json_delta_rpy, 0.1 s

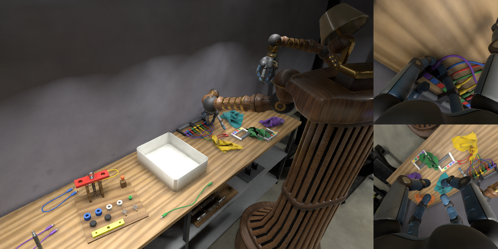R 546 46 486, 0 0 -100, 81 58 0, 44, tips 0 -32 178, 31 0 179, 0 31 178, -32 0 179. L 773 330 21, 0 1 -100, -87 -50 0, 163, tips 0 148 155, 16 4 182, 0 -34 132, -13 6 180. Base. Camera -899 1093 1170, 80 -26 -54, -28 -96 5

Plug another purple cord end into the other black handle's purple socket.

{"left": {"position": {"x": 0.9, "y": 0.5, "z": 0.0}}}
